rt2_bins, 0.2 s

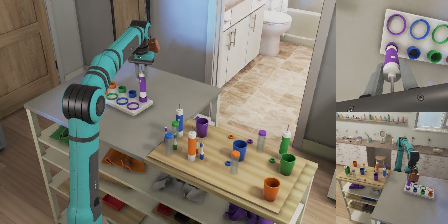R 727 175 1041, 0 0 -100, -27 96 1, 29. Base. Camera -548 -732 1856, 72 43 -55, 51 -86 -1

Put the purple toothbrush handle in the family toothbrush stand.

0 128 128 120 128 128 129 200 128 128 128
